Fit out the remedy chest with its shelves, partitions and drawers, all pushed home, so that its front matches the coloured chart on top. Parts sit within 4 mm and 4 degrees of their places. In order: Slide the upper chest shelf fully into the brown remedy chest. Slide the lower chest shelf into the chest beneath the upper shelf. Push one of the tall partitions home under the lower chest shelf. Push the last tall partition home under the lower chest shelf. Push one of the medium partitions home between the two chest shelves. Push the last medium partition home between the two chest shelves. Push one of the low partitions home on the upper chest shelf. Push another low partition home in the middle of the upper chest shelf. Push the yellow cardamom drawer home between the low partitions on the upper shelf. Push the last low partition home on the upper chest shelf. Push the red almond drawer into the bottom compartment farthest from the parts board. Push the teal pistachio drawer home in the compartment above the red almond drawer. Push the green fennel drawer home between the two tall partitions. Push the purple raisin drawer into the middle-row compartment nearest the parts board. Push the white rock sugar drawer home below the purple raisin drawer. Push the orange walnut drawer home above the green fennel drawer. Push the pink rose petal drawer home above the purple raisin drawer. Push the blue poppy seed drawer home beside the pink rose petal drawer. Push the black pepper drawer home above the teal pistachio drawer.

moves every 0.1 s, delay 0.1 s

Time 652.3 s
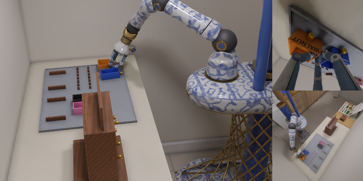C530 R454754761451587494513500401000t500490646i505504646m495504646e520649711

R503468487
R507466476
R510474464
R512486455
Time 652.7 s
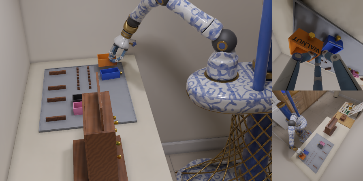C530 R456741753450586494513501401000t500490646i505504646m495504646e525637702

R514495447500500499500
R516499441
R517500439
R517500438
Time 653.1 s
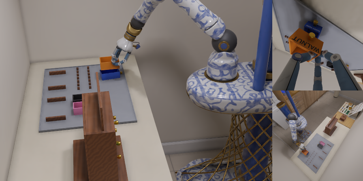C530 R462739729450587494513501401000t500490646i505504646m495504646e532625689

R517499438
R517499438
R517498438499501500500
R516498439
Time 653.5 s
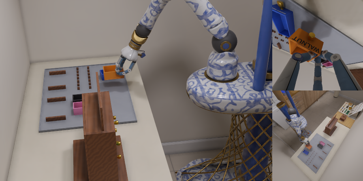C530 R468739701450587494512501401000t500490646i505504646m495504646e541617679

R517497439
R517497439
R517496439500500499500
R516496438
